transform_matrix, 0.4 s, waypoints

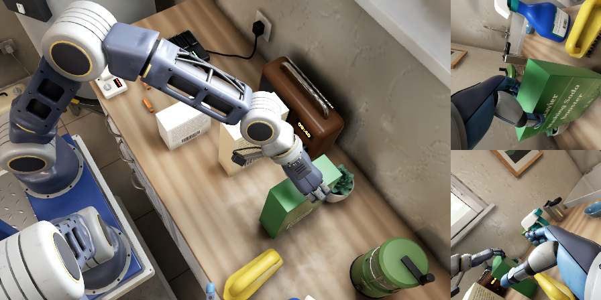R 403 -402 243, 81 57 9, 58 -81 -10, 81, tips 13 -10 103, 18 89 104, 3 90 105, -11 90 102. L 659 -287 197, 41 0 -91, 0 100 0, 54, tips 13 -7 105, 17 -73 105, 3 -74 105, -11 -74 102. Camera 322 -438 964, 27 36 -89, 84 -55 4
right matrix: -0.018 0.582 0.813 0.403 -0.136 -0.807 0.574 -0.402 0.990 -0.101 0.094 0.243; gripper: 0.081; thumb: 0.013 -0.010 0.103; index: 0.018 0.089 0.104; middle: 0.003 0.090 0.105; ring: -0.011 0.090 0.102
left matrix: -0.911 -0.002 0.412 0.659 -0.004 1.000 -0.003 -0.287 -0.412 -0.004 -0.911 0.197; gripper: 0.054; thumb: 0.013 -0.007 0.105; index: 0.017 -0.073 0.105; middle: 0.003 -0.074 0.105; ring: -0.011 -0.074 0.102

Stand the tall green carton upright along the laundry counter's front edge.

right matrix: -0.019 0.582 0.813 0.403 -0.136 -0.807 0.574 -0.402 0.991 -0.100 0.094 0.243
left matrix: -0.911 -0.003 0.412 0.658 -0.005 1.000 -0.003 -0.287 -0.412 -0.005 -0.911 0.212; gripper: 0.039; thumb: 0.015 -0.043 0.096; index: 0.017 -0.049 0.102; middle: 0.003 -0.060 0.103; ring: -0.010 -0.068 0.102
